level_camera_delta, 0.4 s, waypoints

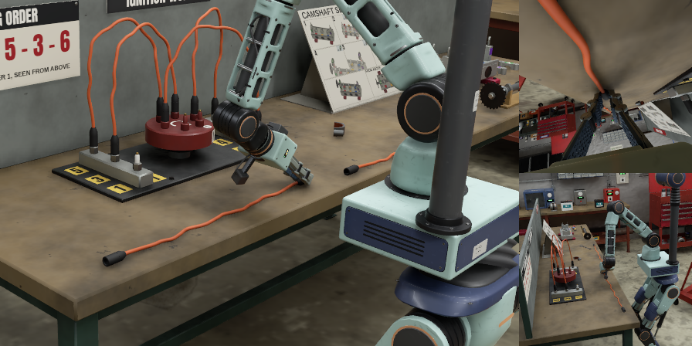R 121 635 1720, 51 59 62, -78 0 63, 17. Base. Camera 659, 2 35 94, 100 -5 0

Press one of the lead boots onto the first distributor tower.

R495460506483501514483 B500500500
